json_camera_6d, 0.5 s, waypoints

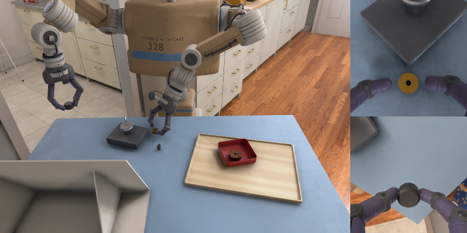R -359 -40 903, 5 82 57, -83 35 -43, 22, tips 0 -20 145, 0 19 146. L -79 51 996, -46 85 27, -46 -49 74, 38, tips 0 27 130, 0 -28 131. Base. Camera 609, -5 -82 -56
{"right": {"position": [-0.359, -0.040, 0.903], "rotation": [0.549, 0.453, -0.703, -0.835, 0.345, -0.429], "gripper": 0.022, "thumb": [0.000, -0.020, 0.145], "index": [0.000, 0.019, 0.146]}, "left": {"position": [-0.079, 0.051, 0.996], "rotation": [-0.763, -0.215, -0.609, -0.457, -0.487, 0.744], "gripper": 0.038, "thumb": [0.000, 0.027, 0.130], "index": [0.000, -0.028, 0.131]}, "base": [0.000, 0.000, 0.000]}

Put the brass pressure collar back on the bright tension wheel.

{"right": {"position": [-0.359, -0.040, 0.903], "rotation": [0.549, 0.452, -0.703, -0.835, 0.346, -0.429], "gripper": 0.007, "thumb": [0.000, -0.004, 0.139], "index": [0.000, -0.004, 0.137]}, "left": {"position": [-0.079, 0.059, 1.001], "rotation": [-0.763, -0.217, -0.609, -0.457, -0.486, 0.745], "gripper": 0.029, "thumb": [0.000, 0.023, 0.130], "index": [0.000, -0.022, 0.130]}, "base": [0.000, 0.000, 0.000]}
